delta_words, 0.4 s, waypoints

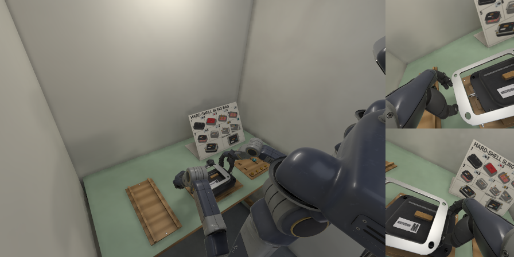R 196 719 752, -17 98 -11, -44 2 90, 46, tips 15 16 125, 24 77 126, 6 78 126, -10 41 66, -21 39 59. L -3 717 615, 16 98 11, 67 -2 -74, 46, tips 14 -17 124, 24 -78 125, 7 -78 125, -10 -40 66, -21 -39 60. Base. Camera 1623, 1 53 85, 100 -3 0

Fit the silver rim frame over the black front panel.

R right 39 down 13 away 29 tipaway 0 open 1t507499499i502499500m500500500r500500500l500500500 L right 50 down 13 away 36 tipright 1 open 2t508501500i502500500m500500500r500500500l500500500 B500500500
